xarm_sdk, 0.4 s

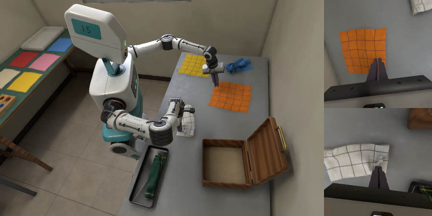R 362 -154 20, 1 0 -100, -30 -95 0, 2. L 643 128 87, 20 -6 -98, -93 29 -21, 4. Base. Camera 380 -800 1052, -9 63 -77, 99 -3 -15
right.set_servo_cartesian([362.0, -154.2, 20.0, 180.0, -0.3, -17.4])
right.set_gripper_position(14)
left.set_servo_cartesian([643.1, 127.6, 87.0, -167.7, 0.1, -107.4])
left.set_gripper_position(29)
base.move(0.0, 0.0, 0.0)

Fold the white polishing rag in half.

right.set_servo_cartesian([358.3, -153.2, 16.7, 180.0, -0.4, -17.3])
right.set_gripper_position(0)
left.set_servo_cartesian([643.1, 127.6, 86.9, -167.7, 0.1, -107.4])
left.set_gripper_position(48)
